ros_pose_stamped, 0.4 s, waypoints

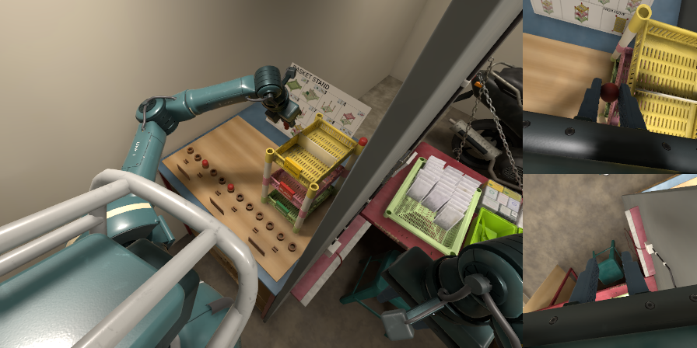R 359 -162 471, 0 0 -100, 0 100 0, 32. L 575 340 359, 49 6 -87, 15 -99 2, 23. Base. Camera 140 -69 897, 37 44 -82, 81 -59 5
right_pose: {position: {x: 0.3592, y: -0.1616, z: 0.4712}, orientation: {x: 0.000, y: -1.000, z: 0.000, w: 0.002}}
right_gripper: {position: 0.0317}
left_pose: {position: {x: 0.5749, y: 0.3405, z: 0.3594}, orientation: {x: -0.963, y: -0.073, z: -0.258, w: 0.011}}
left_gripper: {position: 0.0235}
base: {forward: 0.0000, left: 0.0000, turn_left: 0.000}

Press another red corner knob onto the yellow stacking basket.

right_pose: {position: {x: 0.3590, y: -0.1618, z: 0.4711}, orientation: {x: 0.000, y: -1.000, z: 0.000, w: 0.002}}
left_pose: {position: {x: 0.6805, y: 0.3265, z: 0.3833}, orientation: {x: -0.962, y: -0.074, z: -0.263, w: 0.013}}
left_gripper: {position: 0.0000}
base: {forward: 0.0001, left: 0.0000, turn_left: 0.000}
